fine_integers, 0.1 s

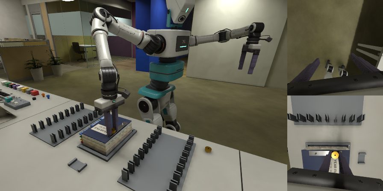R 118 -633 101, 0 -1 -100, 2 -100 1, 27. L 520 201 301, 0 0 -100, 49 -87 0, 128. Base. Camera 582 -1011 512, -56 74 -38, 79 61 1
11768,-63270,10146,31361,261,10,2690,52041,20092,30143,-30397,-7911,-10,12800,0,0,0

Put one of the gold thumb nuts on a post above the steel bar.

11771,-63269,10046,30616,-6800,-9,31,52045,20049,30156,-30394,-7909,-8,12800,-22,6,1
